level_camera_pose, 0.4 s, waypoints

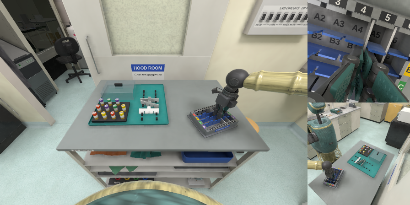R 374 499 463, 0 100 0, 94 -1 34, 2. Head 11 42. Camera 553, 0 66 75, 100 0 0
R593625366500600500594499534002 E500500

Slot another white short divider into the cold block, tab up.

R593624366500600501594500534027
